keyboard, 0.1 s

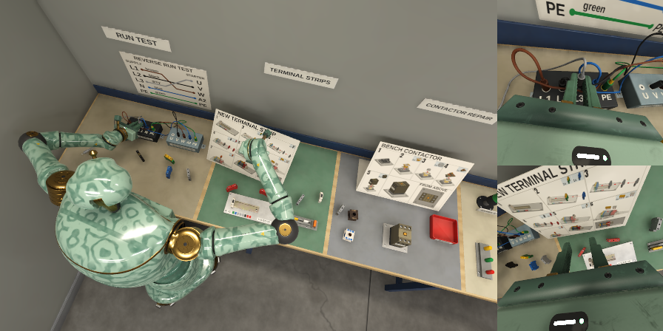R 60 1102 555, 2 93 38, 93 13 -35, 34. L -519 1323 832, 38 50 77, 89 1 -45, 12. Base. Camera 1415, 3 91 42, 100 -4 0

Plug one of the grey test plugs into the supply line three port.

L> d1 f2 x11
